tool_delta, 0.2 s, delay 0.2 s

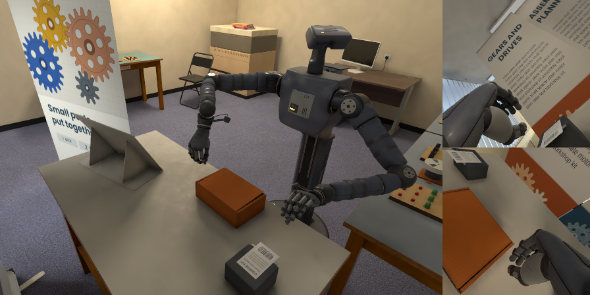R -55 608 967, 14 99 9, -45 14 -88, 5, tips 15 37 125, 21 57 125, 4 57 125, -13 58 122, -28 60 109. L 229 598 622, -62 40 -68, 39 90 18, 24, tips 15 -27 124, 21 -66 125, 4 -66 126, -13 -67 122, -27 -69 109. Base. Camera 1559, 1 49 87, 100 -3 0

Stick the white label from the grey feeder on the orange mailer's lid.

R500500500500500500501t500500500i500500500m500500500r500500500l500500500 L509546537500500500499t500500501i500500500l500500500 B500500500
